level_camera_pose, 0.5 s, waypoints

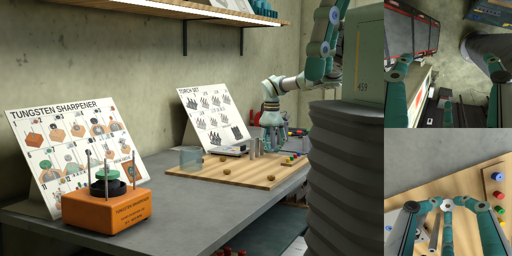R 304 353 1686, 0 100 0, 15 0 -99, 26, tips 0 -21 146, 18 10 146, -18 10 146. L 180 10 477, 0 100 0, -17 0 99, 142, tips 0 82 147, 71 -41 147, -71 -41 147. Base. Camera 397, 0 16 99, 100 0 0
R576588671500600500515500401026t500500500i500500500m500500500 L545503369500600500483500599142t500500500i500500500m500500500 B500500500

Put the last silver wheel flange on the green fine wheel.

R575575670500600500515500401011t500508497i489494495m511493495
